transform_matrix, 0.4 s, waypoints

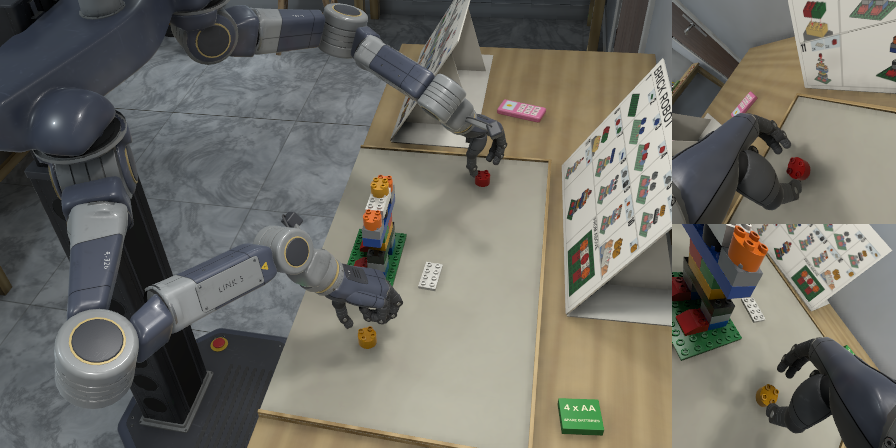R 444 -149 69, 0 0 -100, 88 47 0, 43, tips 15 17 124, 24 76 125, 6 76 125, -10 40 66, -21 40 59. L 593 301 58, 0 0 -100, -56 -83 0, 44, tips 15 -17 124, 24 -76 125, 6 -76 125, -10 -40 66, -21 -39 60. Base. Camera 667 -898 976, -24 71 -67, 97 24 -9
right matrix: -0.469 0.883 0.000 0.444 0.883 0.469 0.005 -0.149 0.004 0.002 -1.000 0.069; gripper: 0.043; thumb: 0.015 0.017 0.124; index: 0.024 0.076 0.125; middle: 0.006 0.076 0.125; ring: -0.010 0.040 0.066; little: -0.021 0.040 0.059
left matrix: 0.827 -0.563 -0.002 0.593 -0.563 -0.827 0.001 0.301 -0.002 0.001 -1.000 0.058; gripper: 0.044; thumb: 0.015 -0.017 0.124; index: 0.024 -0.076 0.125; middle: 0.006 -0.076 0.125; ring: -0.010 -0.040 0.066; little: -0.021 -0.039 0.060
base: 0.000 0.000 0.000

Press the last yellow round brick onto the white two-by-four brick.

right matrix: -0.466 0.885 -0.001 0.444 0.885 0.466 0.002 -0.152 0.002 0.001 -1.000 0.058; gripper: 0.044
left matrix: 0.819 -0.574 -0.004 0.594 -0.574 -0.819 0.003 0.302 -0.005 0.000 -1.000 0.056; thumb: 0.015 -0.017 0.123; index: 0.024 -0.077 0.125; little: -0.022 -0.040 0.059
